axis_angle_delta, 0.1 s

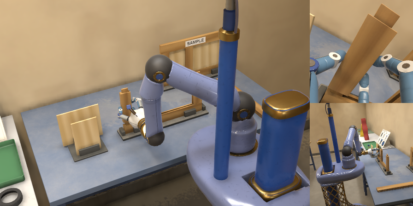R 463 283 150, 100 3 -1, 3 -100 -1, 44, tips 0 -38 147, 19 17 144, -19 17 144. Base. Camera -905 756 1106, 77 -33 -55, -43 -90 -5

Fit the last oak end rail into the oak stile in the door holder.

position: 0.0 0.0 -0.8; gripper: 2.9; thumb: 0.0 1.7 -0.4; index: -0.6 -0.9 -0.3; middle: 0.5 -1.0 -0.3
